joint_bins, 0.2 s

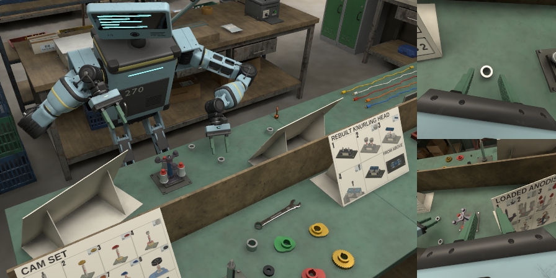R joints 93 55 -35 133 68 -100 -131, 480 -251 335, 70 15 -70, 21 -98 0, 42. L joints 83 54 -80 123 -147 63 58, 515 186 50, 61 -21 -76, -33 -94 0, 54. Torso joints 431. Base. Camera 1640 -552 1130, -69 41 -60, 51 86 0

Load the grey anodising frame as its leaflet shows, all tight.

128 128 128 128 128 128 128 98 125 123 127 119 124 124 127 126 128 128 128 128
